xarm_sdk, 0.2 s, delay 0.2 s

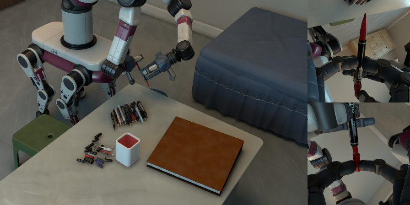R 488 -110 210, -13 93 -35, -68 -35 -65, 3, tips 0 -13 128, 23 78 145, 0 7 130, -23 79 145. L 539 -123 162, -59 -62 -52, 33 -77 54, 3, tips 0 13 128, 23 -84 143, 0 -8 131, -23 -88 140. Camera 1419 -1468 1240, -41 68 -61, 83 55 6
right.set_servo_cartesian([488.2, -109.6, 209.8, -118.7, 42.5, -12.1])
right.set_gripper_position(19)
right.move_thumb(0.0, -13.1, 128.2)
right.move_index(23.0, 78.1, 145.3)
right.move_middle(0.0, 7.5, 130.4)
right.move_ring(-23.0, 78.5, 144.6)
left.set_servo_cartesian([538.5, -122.7, 162.4, 133.8, 41.7, -11.4])
left.set_gripper_position(21)
left.move_thumb(0.0, 13.1, 128.2)
left.move_index(23.0, -83.8, 143.2)
left.move_middle(0.0, -7.8, 130.9)
left.move_ring(-23.0, -88.5, 140.4)

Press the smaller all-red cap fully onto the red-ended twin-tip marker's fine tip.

right.set_servo_cartesian([492.6, -110.1, 206.0, -118.8, 42.4, -12.2])
right.set_gripper_position(0)
right.move_thumb(0.0, -7.2, 125.2)
right.move_index(23.0, 78.8, 144.5)
right.move_middle(0.0, -2.6, 124.3)
right.move_ring(-23.0, 78.2, 144.7)
left.set_servo_cartesian([538.6, -122.6, 162.3, 133.8, 41.7, -11.4])
left.set_gripper_position(0)
left.move_thumb(0.0, 7.6, 125.1)
left.move_index(23.0, -88.8, 139.7)
left.move_middle(0.0, 2.4, 125.3)
left.move_ring(-23.0, -88.8, 140.7)
